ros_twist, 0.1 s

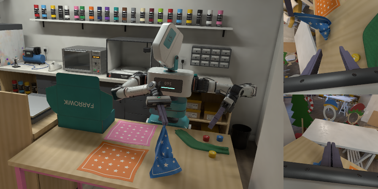R 677 77 265, 81 42 -41, 46 -89 0, 2. L 481 309 199, 58 -47 -66, -76 -3 -65, 58. Base. Camera 1704 224 747, -92 -24 -32, -27 96 4

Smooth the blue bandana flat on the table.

right_twist: {linear: {x: -0.054, y: 0.027, z: 0.107}, angular: {x: 0.05, y: -0.08, z: -0.03}}
right_gripper: {position: 0.000}
left_twist: {linear: {x: -0.010, y: 0.009, z: 0.006}, angular: {x: -0.56, y: 0.28, z: 0.29}}
left_gripper: {position: 0.058}
cmd_vel: {linear: {x: 0.000, y: 0.000}, angular: {z: 0.00}}
